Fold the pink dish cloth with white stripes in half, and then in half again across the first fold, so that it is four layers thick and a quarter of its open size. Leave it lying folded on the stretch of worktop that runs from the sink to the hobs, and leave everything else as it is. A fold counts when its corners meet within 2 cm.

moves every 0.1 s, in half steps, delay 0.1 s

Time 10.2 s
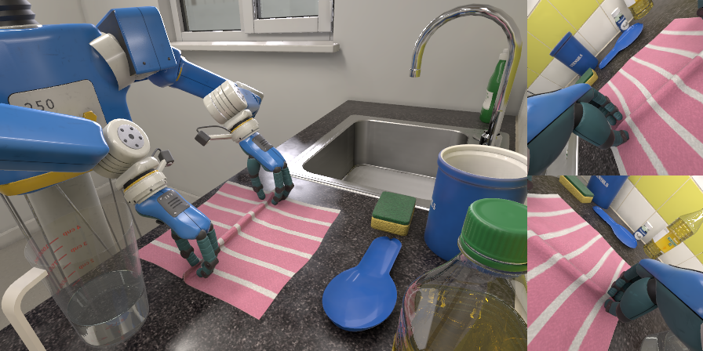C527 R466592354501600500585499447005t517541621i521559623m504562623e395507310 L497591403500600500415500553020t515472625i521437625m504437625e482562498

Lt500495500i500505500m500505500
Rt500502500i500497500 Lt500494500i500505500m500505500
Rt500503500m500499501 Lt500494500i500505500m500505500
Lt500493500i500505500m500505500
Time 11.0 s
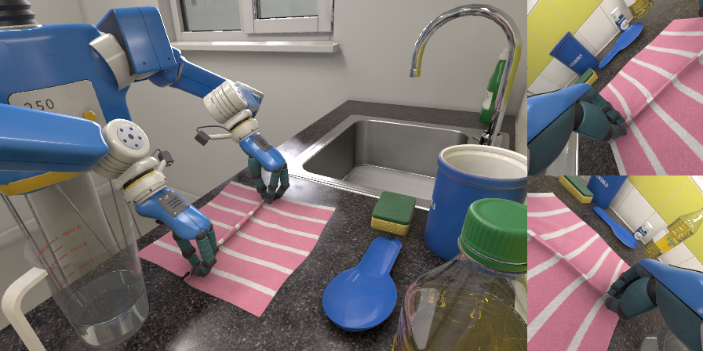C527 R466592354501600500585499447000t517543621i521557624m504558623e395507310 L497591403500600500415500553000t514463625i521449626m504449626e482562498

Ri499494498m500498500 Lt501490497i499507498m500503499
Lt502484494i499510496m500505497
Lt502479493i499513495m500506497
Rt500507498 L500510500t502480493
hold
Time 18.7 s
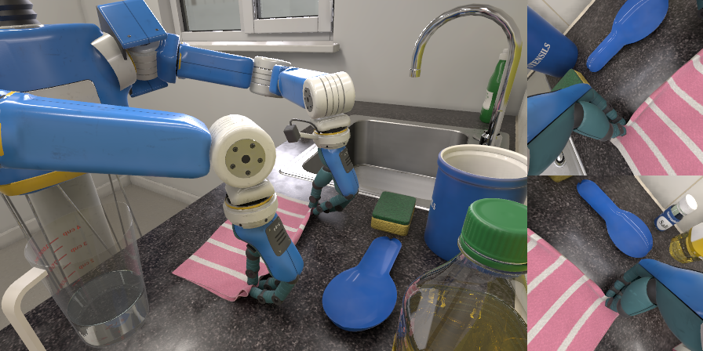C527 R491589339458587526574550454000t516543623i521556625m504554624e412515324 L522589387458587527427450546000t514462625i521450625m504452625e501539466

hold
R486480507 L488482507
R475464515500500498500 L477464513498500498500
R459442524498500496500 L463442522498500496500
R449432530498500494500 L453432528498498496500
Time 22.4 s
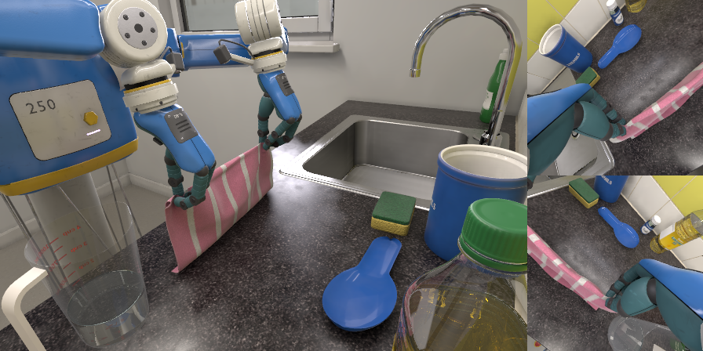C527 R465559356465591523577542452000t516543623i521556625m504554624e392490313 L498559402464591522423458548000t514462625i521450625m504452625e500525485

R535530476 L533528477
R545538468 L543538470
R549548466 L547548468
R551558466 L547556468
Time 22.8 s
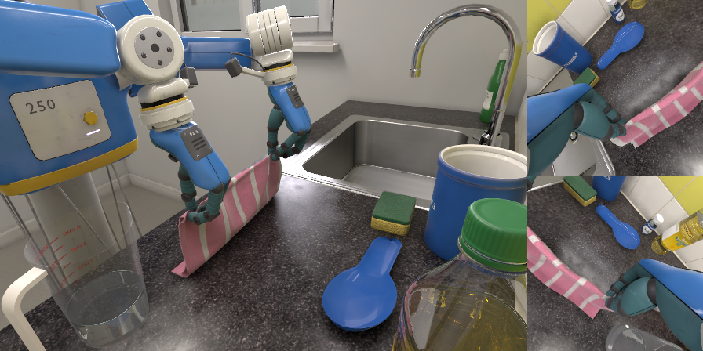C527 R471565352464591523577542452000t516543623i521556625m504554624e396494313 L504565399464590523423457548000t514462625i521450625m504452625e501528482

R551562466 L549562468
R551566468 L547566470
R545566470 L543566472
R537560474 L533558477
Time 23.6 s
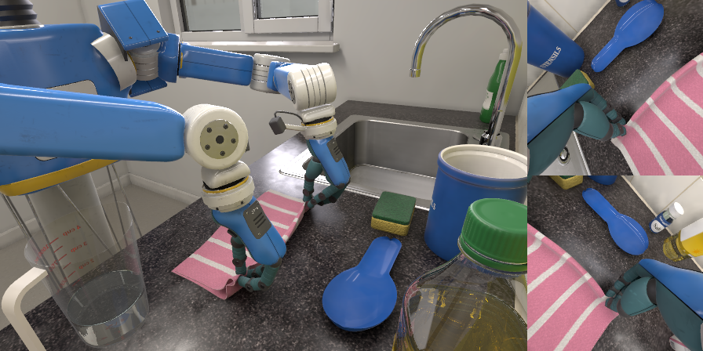C527 R487587342464590523577543452000t516543623i521556625m504554624e407510319 L519587389464590523423457548000t514462625i521450625m504452625e501538472

hold
R498498498
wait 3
Li499509496
Rt500500499i499499499m500503500 Lt502492497i500503499m500496500
Rt500489501i500508500m500511501 Lt501505499i500489501m500486501
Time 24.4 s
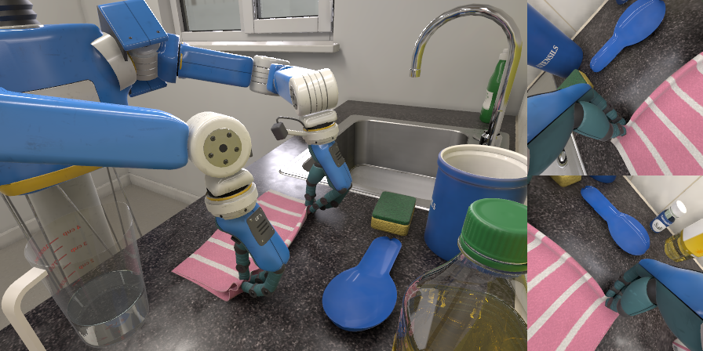C527 R488588341465591523577542452000t516543623i521556625m504554624e408511319 L520588389464591523423458548000t514462625i521450625m504452625e500539472

Rt500482501i500514500m500515501 Lt501513499i500481501m500480501
Rt500483502m500513501 Lt501515499i500480499m500483500
Rm500507500 Lt500511500i500488499
Lt500504500
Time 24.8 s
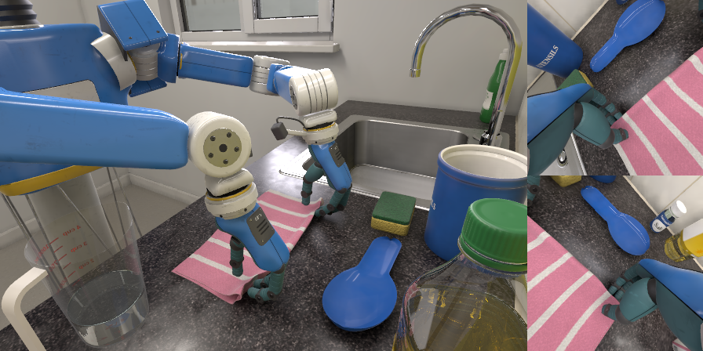C527 R488588341465591523577542452025t516528624i521568625m504568625e408511319 L520588389464591523423458548024t515472624i521434626m504433626e500539472

hold
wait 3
R500496498 L500496498
R502496498 L504494496
R506494496 L506492494
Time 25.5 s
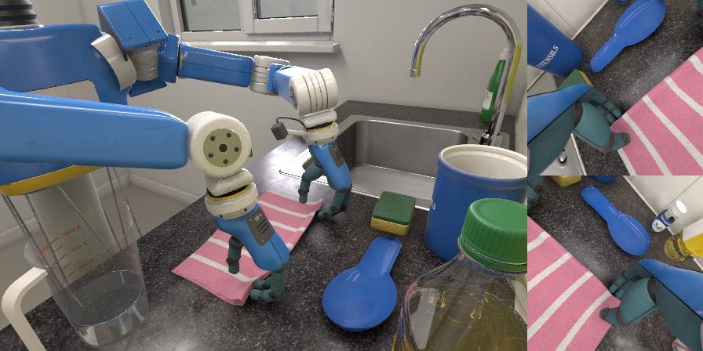C527 R488588341465591523577542452032t515523625i521570625m504570625e408511319 L520588389464591523423458548032t515477624i521430625m504430625e500539471

R506492494 L508492494
R508490494 L508492494
R508486496 L508488492
R510464502500504500500 L508472490498504500500
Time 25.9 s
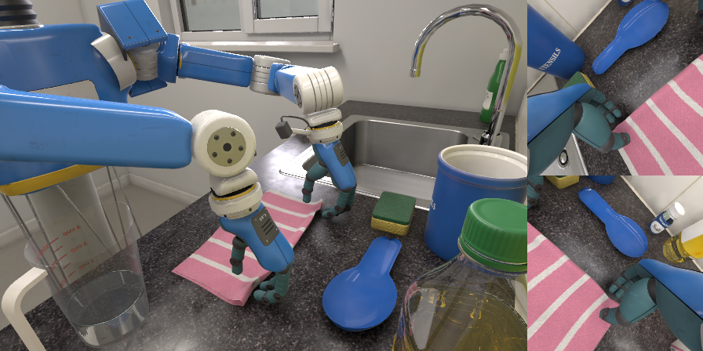C527 R489588340464591523577542452032t515523625i521570625m504570625e408512320 L522588388464591523423458548032t515477624i521430625m504430625e501539470

R509442512502510498500 L508454490498508500500
R509432526508526496500 L501446488496516498500
R506438540514542493500 L493448488494522498500
R510450542522566491500e498476502 L485458487492528498500
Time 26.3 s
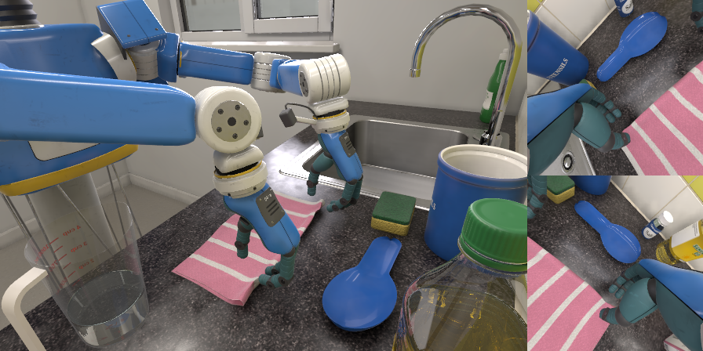C527 R492579342467591527574542448032t515523625i521570625m504570625e409508321 L524581385465591523426458552032t515477624i521430625m504430625e502536468

R514458539530586491500e494480498 L483466487490532498500
R515466531536602490500 L482478489490534498500
R515468527538610492500 L482484489488536497500
R515472523540614494500 L482486491490536496500
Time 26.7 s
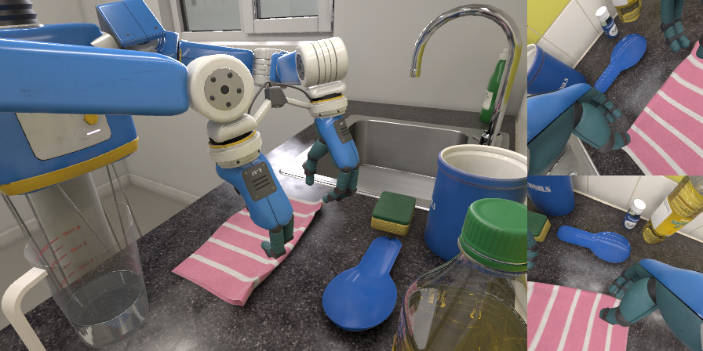C527 R496571351492585552544550425032t515523625i521570625m504570625e408504321 L522575383471593524437462568032t515477624i521430625m504430625e502534469

R513474519542614498500 L480488491490534498500
R509478518544616500500 L480490491490534498500
R505480514544614504500 L480494489488534499500
R499486512542612508500e494490498 L480494489488534499500
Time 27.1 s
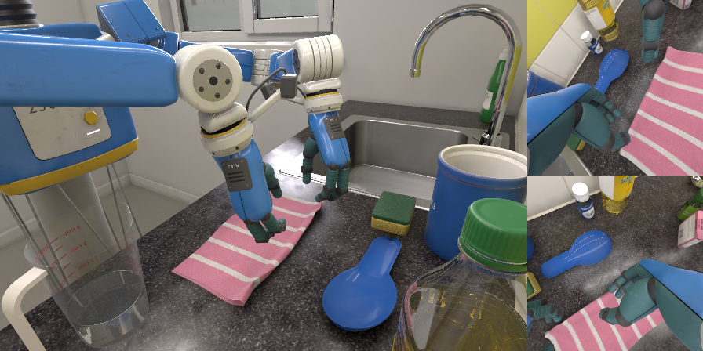C527 R501566355538569562489570429032t515523625i521570625m504570625e406502319 L519574381478595524454468583032t515477624i521430625m504430625e501535470

R496488508544612510500e496488498 L480496489490536498500e500502502
R490492508545610512500 L478496491490536498500
R484498511547610514500 L480496491490536496500
R479502513549608518500 L478498489488534499500
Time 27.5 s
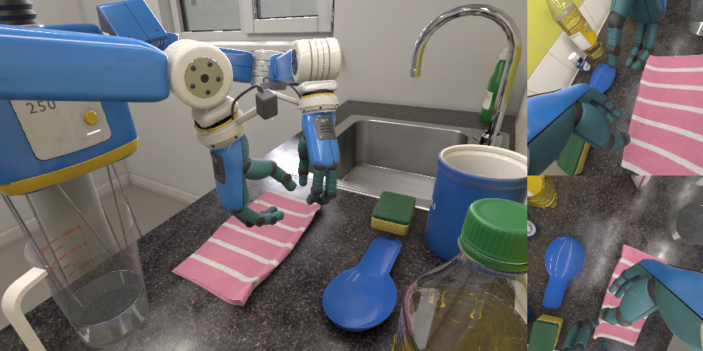C527 R502564356572557538448582476032t515523625i521570625m504570625e404500318 L516573379484596521474475593032t515477624i521430625m504430625e501536471

R477506515549608522500 L480500489490534498500
R473508517551608526500 L477504487490534498500
R469512523549606528500e498490502 L477504485490534498500
R465514528549604530500e498488502 L475506485488534499500
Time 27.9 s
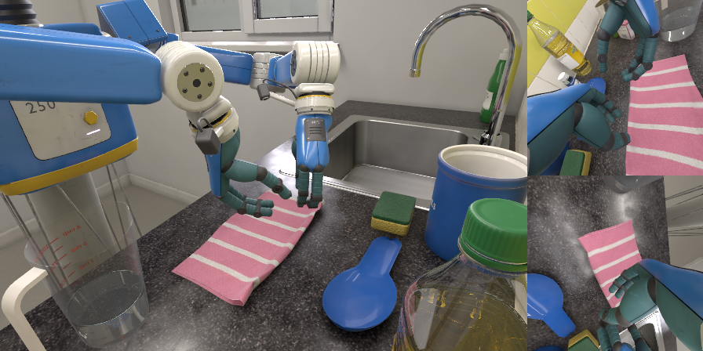C527 R499565358579561502443572541032t515523625i521570625m504570625e403499317 L512574377490598518496482598032t515477624i521430625m504430625e501538471

R463516534551602532500e500488504 L475506485490536498500
R464518538551600534500 L475506485490536496500
R464520544552598538500 L475508481490536496500
R466520545552594538500 L477508481488534499500
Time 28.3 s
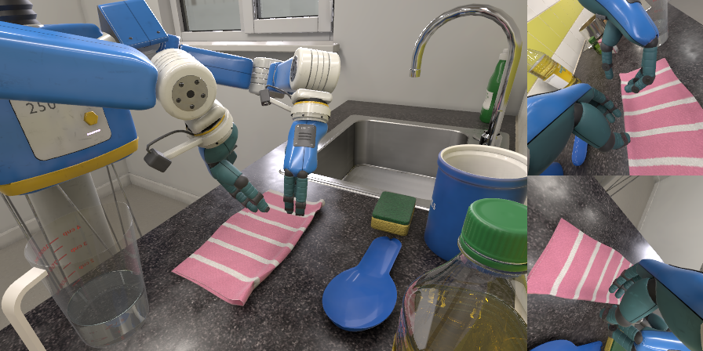C527 R492569362557579478476541588032t515523625i521570625m504570625e403496318 L509576374495599513518488598032t515477624i521430625m504430625e500541469

R468520549550588538500 L479510483490534498500
R472520549546580536500 L479510483490534498500
R476522547542572536500 L479512483490534498500
R482526541535560531500 L481512483490532498500
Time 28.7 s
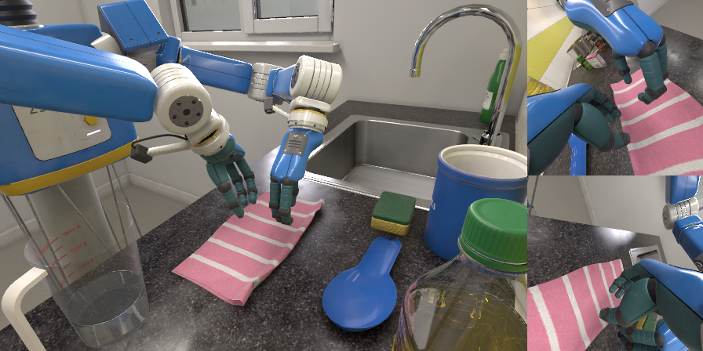C527 R485574371523596482525512596032t515523625i521570625m504570625e403495319 L505578370498600507539495592032t515477624i521430625m504430625e500544466

R487526533529548527500 L483512483492528498500
R491524522521532517500 L485508483494520498500
R495518514513520511500 L487506487496514498500
R496510506506510504500 L490502492
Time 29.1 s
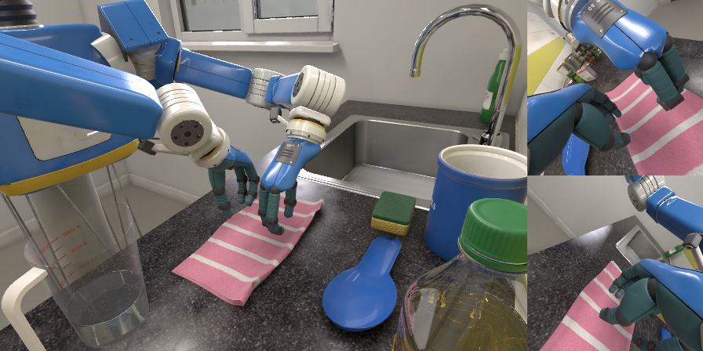C527 R482580379502600498554501584032t515523625i521570625m504570625e406496321 L502581367500600501556499583032t515477624i521430625m504430625e499547462

hold
R496498500 L496498500
hold
hold
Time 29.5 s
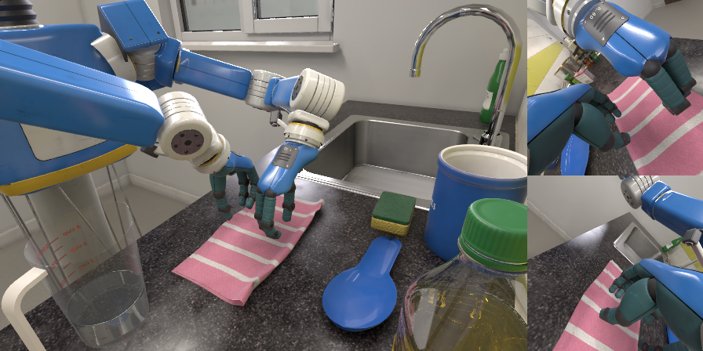C527 R482581380500600500558500581032t515523625i521570625m504570625e406497321 L502581366500600500558500581032t515477624i521430625m504430625e498547461

R498518498 L502518496
R498538498 L504536494
R498550498 L504548496
R500542500 L502540496
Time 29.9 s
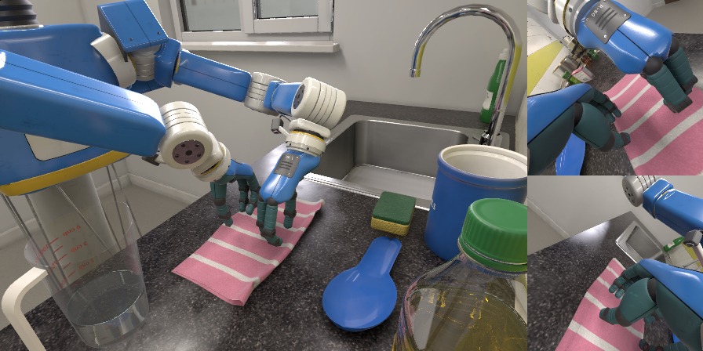C527 R482586379500600500558500581032t515523625i521570625m504570625e407499321 L502586365500600500558500581032t515477624i521430625m504430625e498549461

R498530500498500500500 L500532500
R496522500 L496522500
R496510500 L496510502
L498510500500500500500
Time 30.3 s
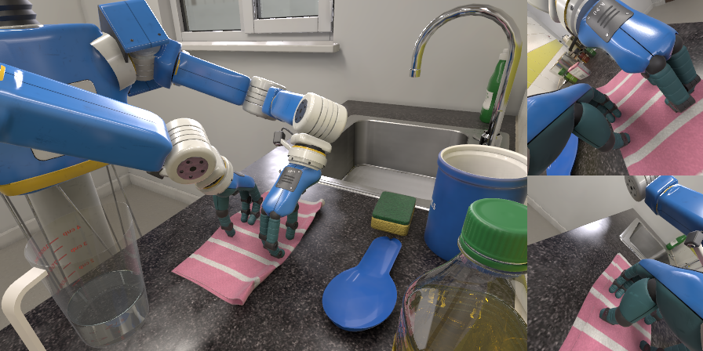C527 R482591379500600499558500581032t515523625i521570625m504570625e409502322 L503591365500600500558500582032t515477624i521430625m504430625e497551460

Rt500500499
Ri500501500
Rt501500500i500501501 Lt501500500
Rt501504500i500497500m500496500 Lt501494500i500504500m500504500
Ri500496500 Lt501495500
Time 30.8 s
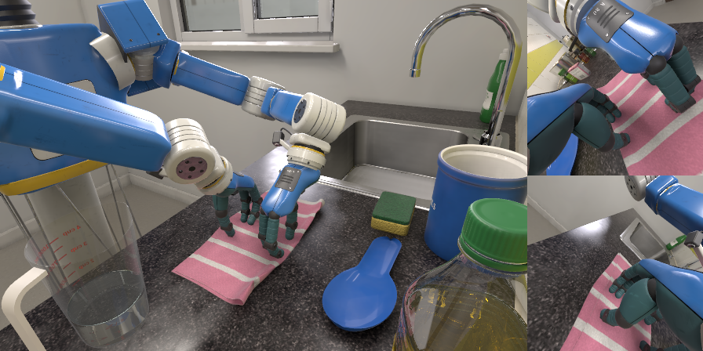C527 R482591380501600499558500581032t515523624i521570625m504570625e409502322 L502591365500600500558500581032t515477624i521430625m504430625e497552460

Rt501504500i500495500m500496500 L500510500i500504500m500504500
Rt500504500m500496500 Lt500496500i500504500m500504500
Ri500496500m500496500 Lt500496500i500504500m500504500
Rt500499500i500496500m500496500 Lt500496500i500504500m500504500
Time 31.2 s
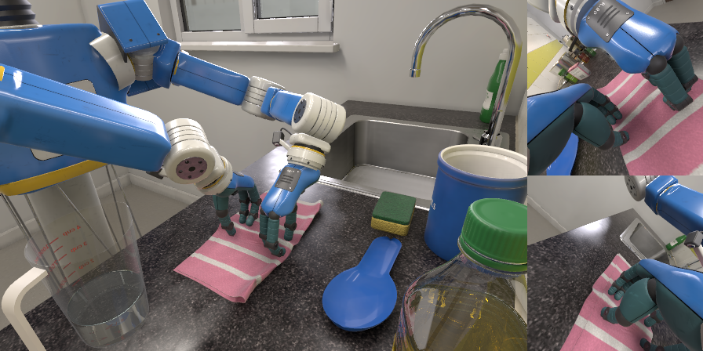C527 R482591380501600499558500581023t515526624i521565625m504565625e409503322 L502591365500600500558500582022t515473624i521435625m504436625e497552460

Ri500496500m500496500 Lt500496500i500504500m500504500
Ri500496500m500496500 Lt500496500i500504500m500504500
R498508498i500496500m500496500 Lt500496500i500504500m500504500
Ri500496500m500496500 Lt500495500i500504500m500504500
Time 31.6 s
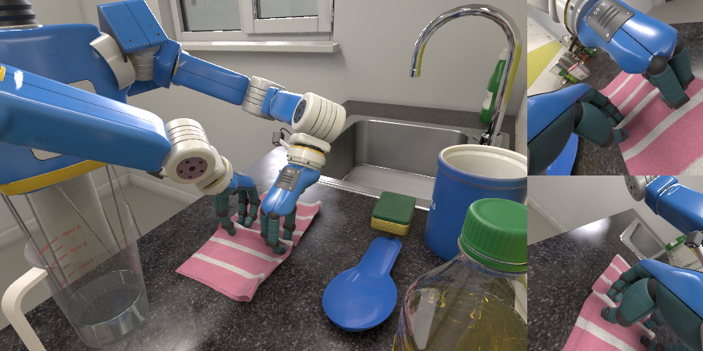C527 R482591380501600499558500581019t515526624i521559625m504560625e409503322 L502591365500600500558500582014t515469624i521440625m504441625e497552460

Ri500496500m500496500 Lt500495500i500504500m500504500
Ri500496500m500496500 Lt500495500i500504500m500504500
Ri500496500m500496500 Lt500495500i500505500m500504500
Ri500496500m500496500 Lt500495500i500505500m500505500
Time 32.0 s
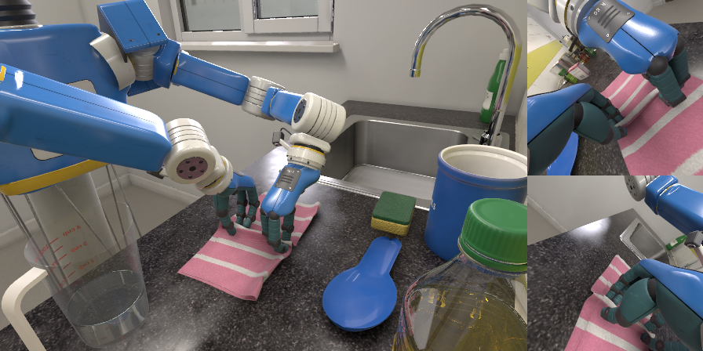C527 R482591380500600499558500581014t515526624i521554625m504555625e409503322 L502591365500600500558500581005t515465625i521444625m504445625e497552460

Ri500496500m500496500 Lt500499500i500506500m500505500
Ri500496500m500496500 Lt500500499i500506499m500505500
Ri500496499m500496500 Li500506498m500506499
Rt500502500i500499500m500499500 Lt501491498i499504498m500501499
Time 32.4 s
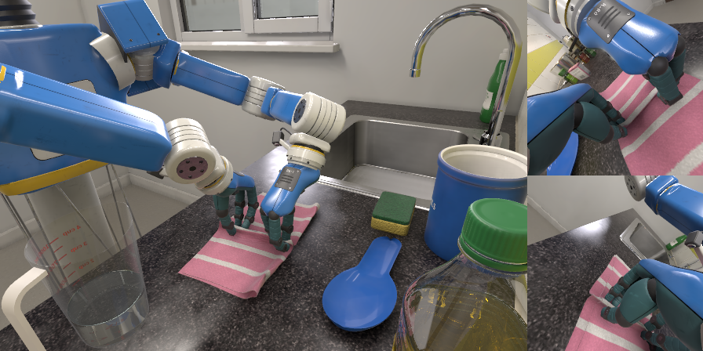C527 R482591380501600499558500581009t515526624i521549625m504550625e409503322 L502591365500600499558500581001t515465625i521449626m504450626e497552460

Rt501508499i500497499m500499499 Lt501484496i499507497m500502498
Rt501515497i499493497m500497498 Lt502479494i499510496m500503498
Rt502518496i499490496m501495498 L500510500m500504497
hold
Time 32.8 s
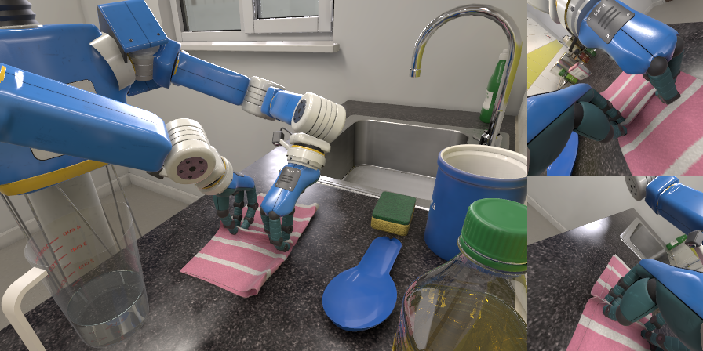C527 R482591380500600499558500581001t514531623i521547624m504548624e409503322 L502591365501600499558500581000t516463625i522449626m504449625e497552460

Rt503514496i499491496m500495498 Lm501505497
Rt503515496i499490496m500494498 L498510500m501505498
R498508500
L498510498
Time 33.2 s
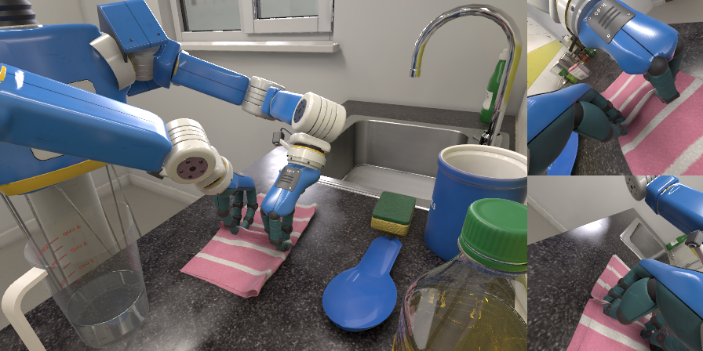C527 R482591380500600499558500581000t513532624i523545624m504547625e409503322 L502591365500600500558500582000t516463625i523449626m504450625e497552460

R498508500t503516496m501494498
R498508500i496494497 L498510498
R498508500t503517495 L498510498t501481493i497512495
R498508502i497493497 L496510496
hold
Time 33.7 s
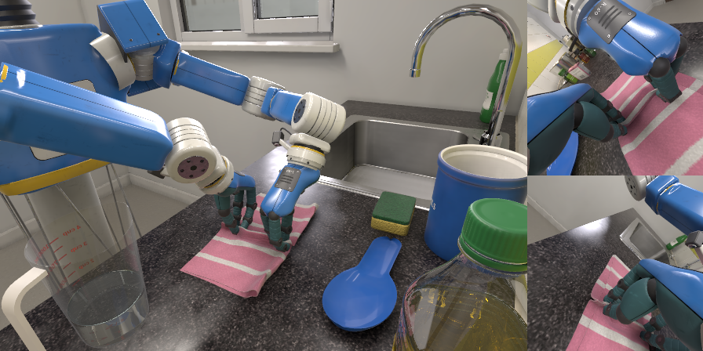C527 R482591380501600499558500581000t513531624i521545624m505546625e409502322 L502591365500600500558500582000t516463625i522449626m504450625e497552460

hold
R498508500
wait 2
R498490498500498504500t503516496i497493497 L498494498498500502500t501483494i499511495m500504498
R496470496498498504500t503515496i497494497m499496498 L496474496496500504500t501484494i500511496
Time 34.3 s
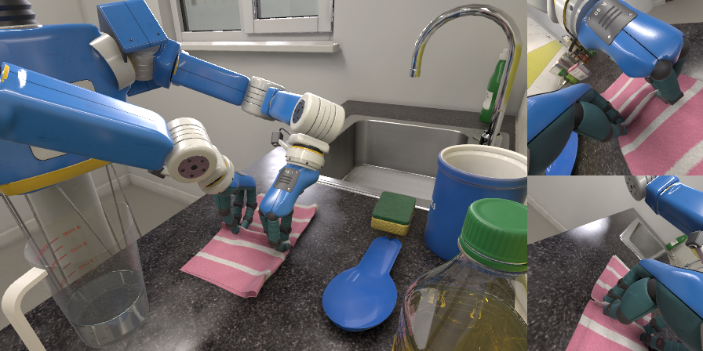C527 R483591380500600499558501581000t513531624i522544624m505546625e409502322 L502591364500600500558500581000t515463625i521448626m504450625e497552460

R491438486496500504500t503514496 L489442486494500504500t501485495i500510496m500503498
R481412475494500504500m500496498 L481412479494500504500e511468484
R468402461492500504500t504514497i500494498 L469400467492500504500t501486495e513462471
R458406452492500504500t504513497 L460406458492500504500
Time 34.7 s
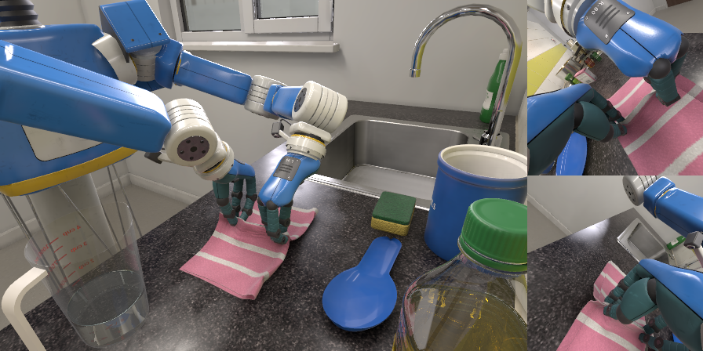C527 R482582378497600497558504582000t512531624i520545623m504546625e407495322 L501583362498600497558504581000t516462625i522448626m504450625e498549459

R455416442494500504500 L456416446492500504500i499509497m501503499
R455422436494500506500m500496498 L455422440494500504500
R453430434494500506500 L453428436494500506500t500487496
R449432432492500506500 L451432436492500506500
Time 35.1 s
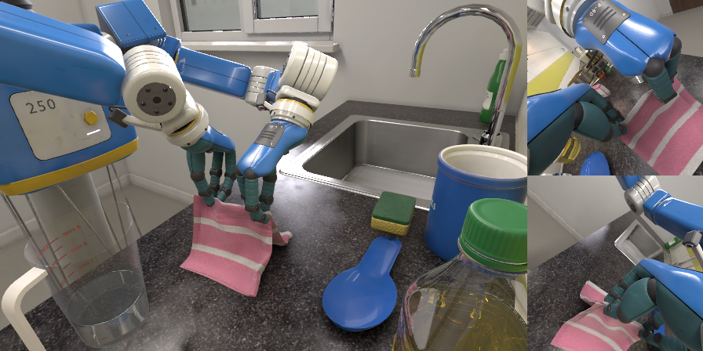C527 R475568369495600493558509581000t513532624i521546624m504546626e396485317 L494568354495600493558509581000t516462625i522448626m504450625e499543451

R449442436492500506500 L451442440492500504500
R453452442492500504500i499494497 L458452446492500504500
R462466454494500504500 L464464453494500504500
R472476463496500504500 L474474465494500504500
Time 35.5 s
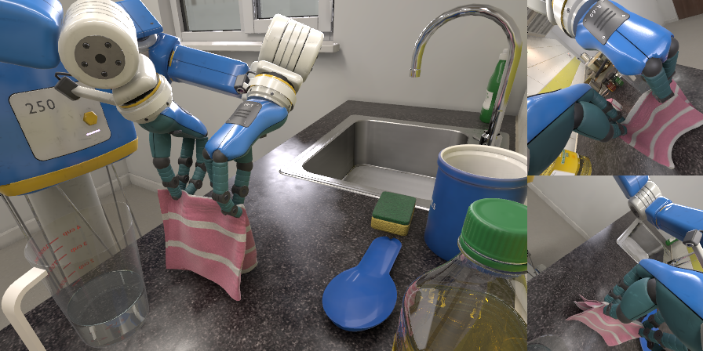C527 R465555355492599488557515581000t513532624i520546624m504546626e384479313 L485556341491599488557515580000t516463625i522449626m505450625e498540441

R485486479 L485486481
R494492492498500502500 L494492494
hold
hold
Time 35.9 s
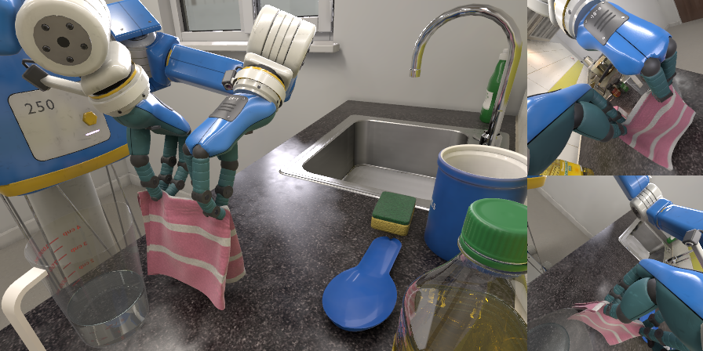C527 R462552350490599486557517580000t513532624i520547624m504546626e380478312 L482553336489598486557518580000t516462625i522449626m505450625e497539437

hold
hold
hold
R500498504 L500498504
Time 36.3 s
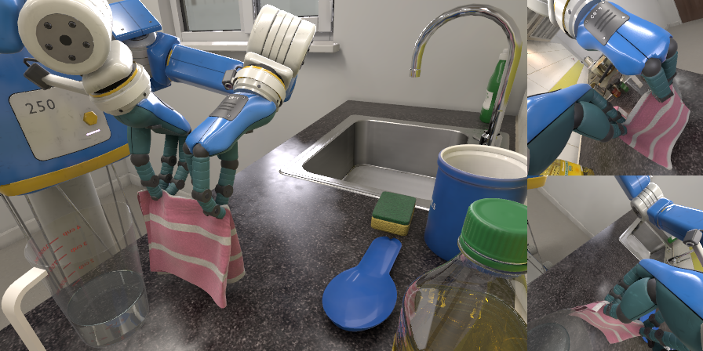C527 R462552350489598486557518580000t513532624i520547624m504546626e380478312 L482552336489598486557518580000t516462625i522449626m505450625e497539437

hold
R500498504
L498498502
hold
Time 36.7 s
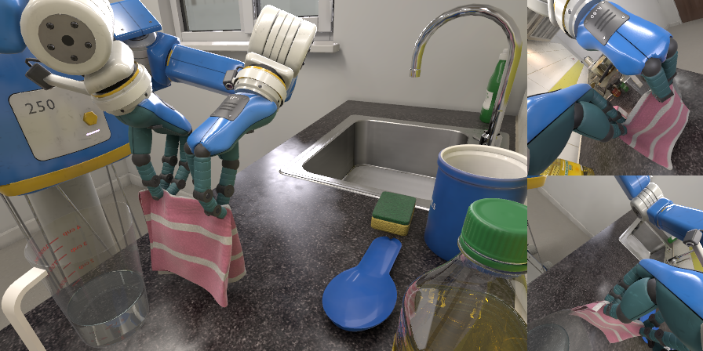C527 R462552350489598486557518580000t513532624i520547624m504546626e380478312 L482552337489598486557518580000t516462625i522449626m505450625e497539437

hold
hold
hold
hold
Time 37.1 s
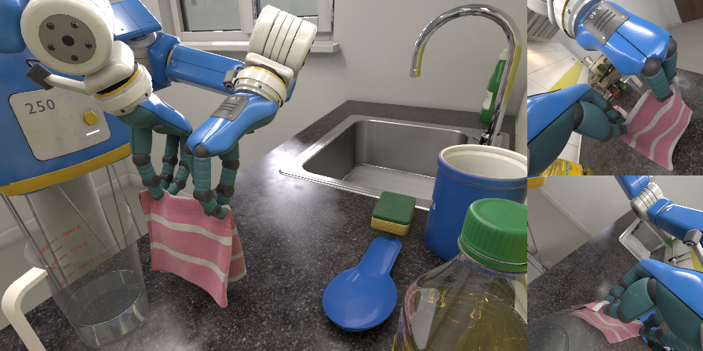C527 R462553350489598486557518580000t513532624i520547624m504546626e380478312 L482553337489598486557518580000t516462625i522449626m505450625e497539437

hold
hold
hold
R511506520496500502500 L511502520498500502500
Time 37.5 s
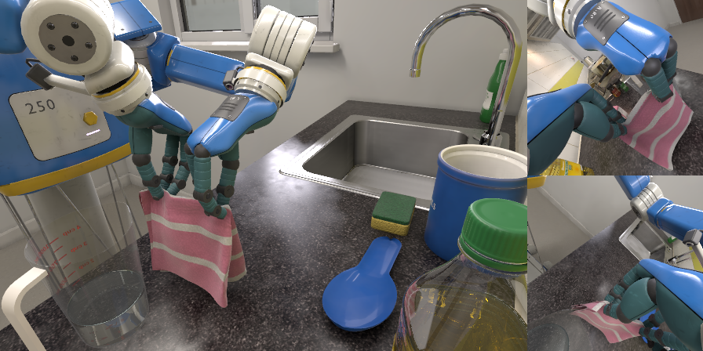C527 R462553350489598486557518580000t513532624i520547624m504546626e380478312 L482553337489598486557518580000t516462625i522449626m505450625e497539437

R526514539494500504500 L526508539494500504500
R543520564490500506500 L545510564490500506500
R555518580486500509500 L555510580486500509500
R560516590484500509500 L560510590486500509500e506528586
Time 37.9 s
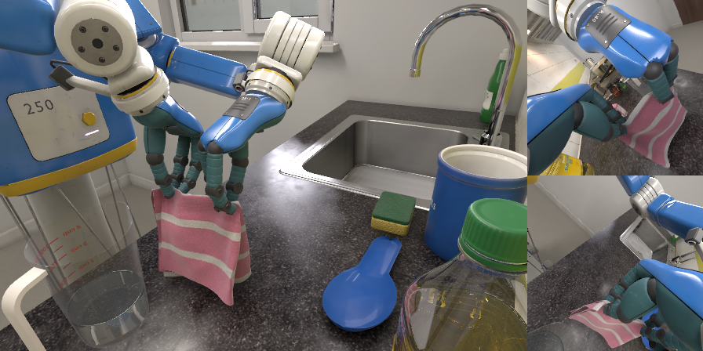C527 R466555355487598483556521580000t513532624i520547624m504546626e388477316 L486554342488598483557521579000t516462625i522448626m505450625e498542443

R560516590486500509500 L560516590486500511500e502526584
R558528586486500509500 L558528586488500511500
R554542582488500509500 L555544580488500511500
R549558574488500507500 L551560572488500509500
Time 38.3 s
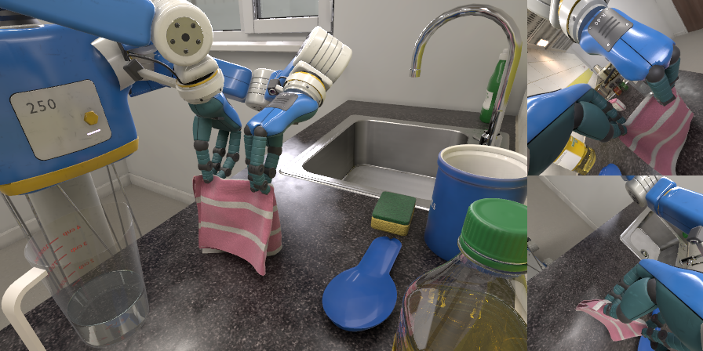C527 R477559371481595474554532577000t513532624i520547624m504546626e405477331 L497557358481595474555532577000t516462625i522448626m505450625e498547460

R545568566490500504500 L545572566490500506500
R538574556492500504500 L537580558492500504500
R532576551492500504500 L532582551492500504500
R526574543 L528580543
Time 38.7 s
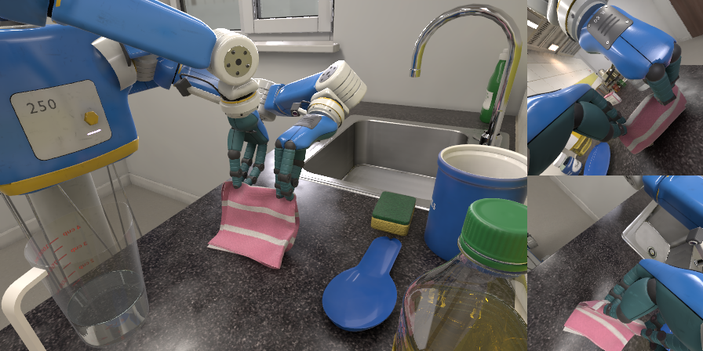C527 R486571384476592468553540575000t513532624i520547624m504546626e419484345 L506570370477592467553540575000t516462625i522448626m505450625e494556471

R522568535 L524570535498500502500
R517556525 L517558527
R511544518 L509548520
R504524510 L502528510
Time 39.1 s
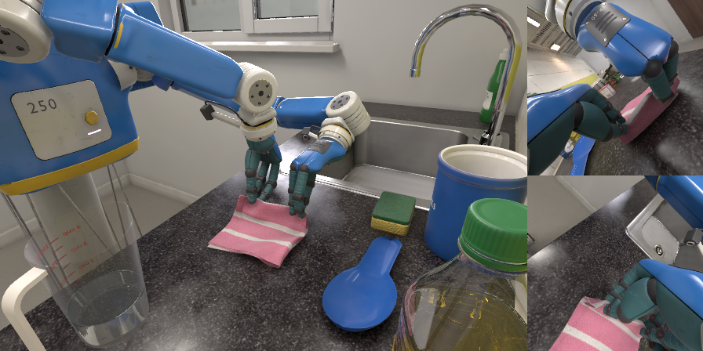C527 R491585391475590465552543574000t513532624i520547624m504546626e427495354 L511584378475590465552543574000t516462625i522448626m505450625e491561475

hold
hold
hold
hold
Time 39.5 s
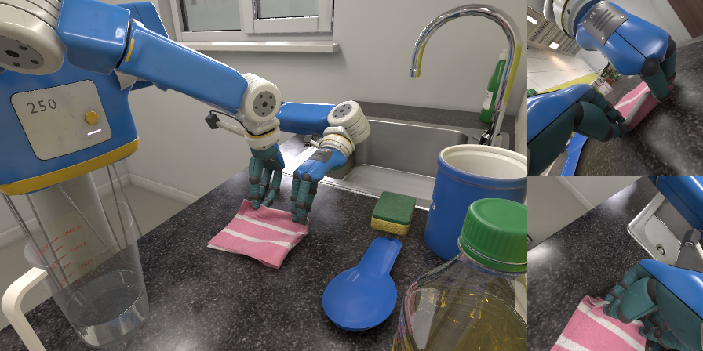C527 R492588393475591465552543574000t513532624i520547624m504546626e428497356 L512588379475590465552543574000t516462625i522448626m505450625e490563475

hold
hold
R496496498 L496494498
hold
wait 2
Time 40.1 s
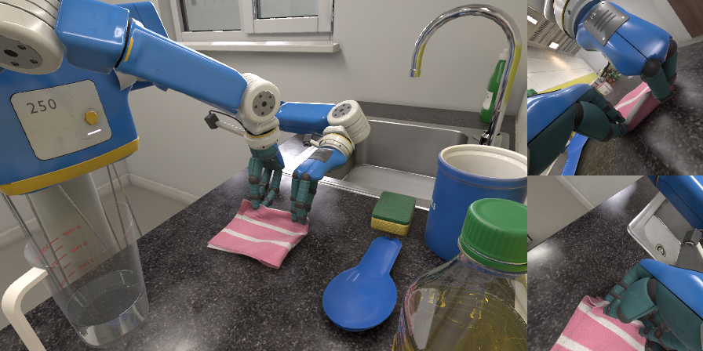C527 R492588393475591465552542574000t513532624i520547624m504546626e428497356 L512588379475591466553542574000t516462625i522448626m505450625e490563475

R490480490 L492480490496500502500
R481462479 L483462479492500504500
R470440463 L472440463488500507500e507494484
R462430454 L464432455488500509500
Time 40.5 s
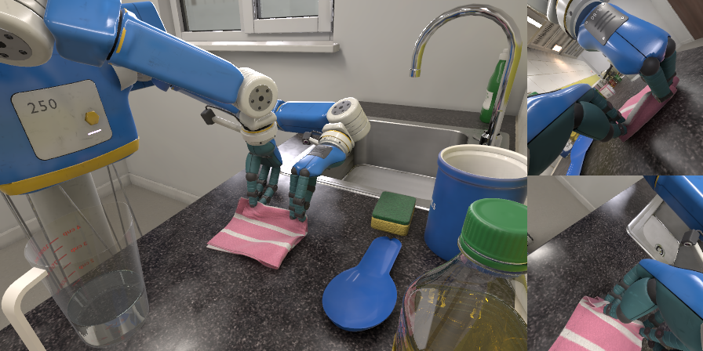C527 R491584390475591465552542574000t513532624i520547624m504546626e427495354 L510584376474589463552546572000t516462625i522448626m505450625e490563474

R460422448 L460424450488500509500
R458424446 L460426448488500509500
R458428446 L460428448486500509500
R458430444e452462450 L460430446486500509500
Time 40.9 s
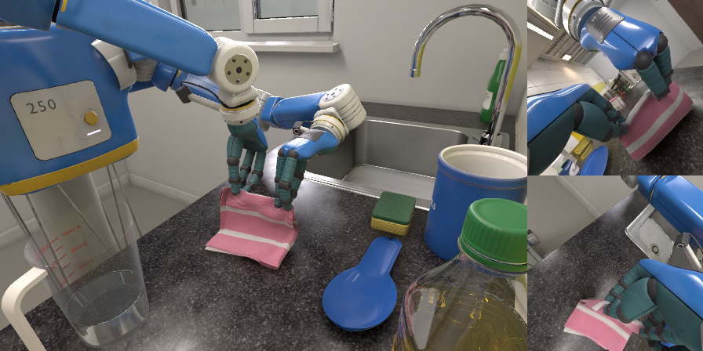C527 R484571381476591466552542574000t513532624i520547624m504546626e419484345 L504571367469584456549554569000t516462625i522448626m505450625e491562470

R455432442 L458434444486500509500
R455434440 L455436442486500509500
R451438436 L451440438486500511500
R451444436 L451444438488500509500
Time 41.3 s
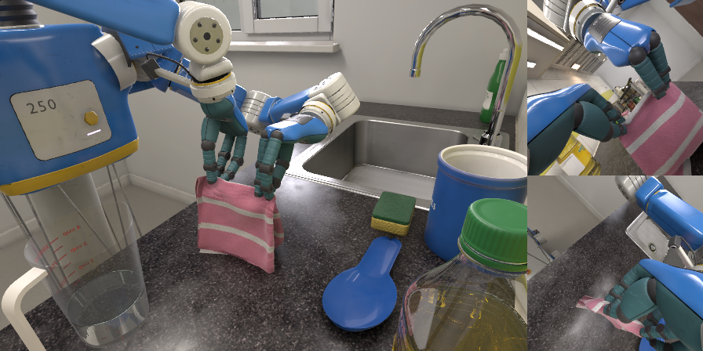C527 R477560371476591466552542574000t513532624i520547624m504546626e409476336 L497560358465579450546561564000t516462625i522448626m505450625e491562463

R453452438 L453454440488500509500e498500454
R457464442 L458464444488500509500e494502458
R464478453 L464478455488500509500
R472486463 L472486465490500506500
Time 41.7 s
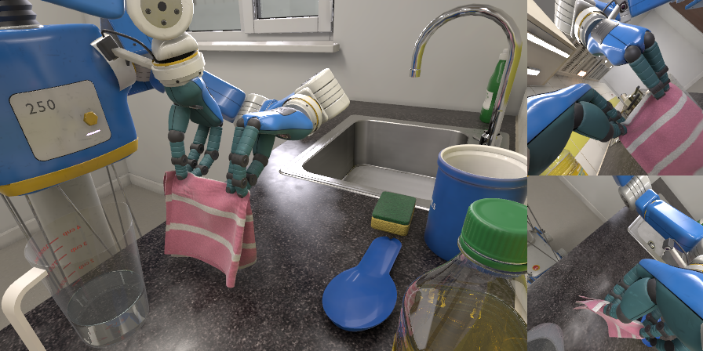C527 R468551358476591466552542574000t513532624i520547624m504546626e398471328 L488551345459572444542569559000t516462625i522448626m505450625e491562455

R483492481 L485494481
R492496492
L498498500
hold
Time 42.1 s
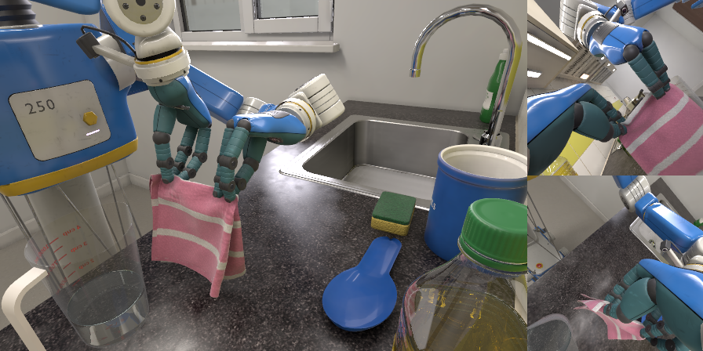C527 R465550355476591466552542574000t513532624i520547624m504546626e393470325 L485550341458570442541572557000t516462625i522448626m505450625e489563451

hold
hold
hold
hold
